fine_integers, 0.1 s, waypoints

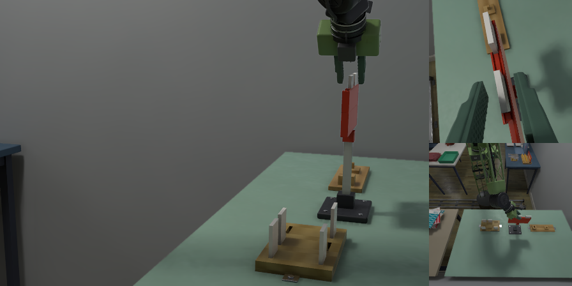R 1059 141 279, 19 62 -76, 95 -30 0, 30. Base. Camera 825 -1015 365, -4 98 -18, 100 4 0
105863,14143,27911,-21045,-15461,-7785,3000,0,0,0

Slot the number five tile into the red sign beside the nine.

104125,9792,29014,-21048,-15459,-7794,3000,-1,-10,3
